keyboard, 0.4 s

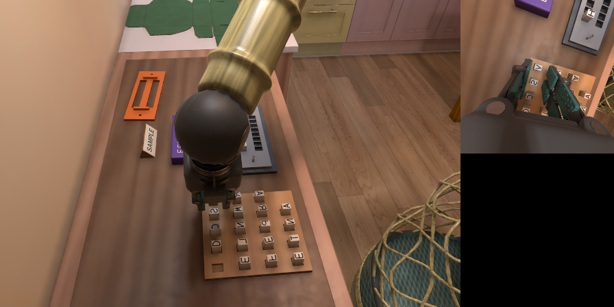R -26 487 398, -3 94 34, 100 0 9, 30. Camera 555, 1 70 71, 100 -1 0

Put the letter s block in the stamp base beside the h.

> f14
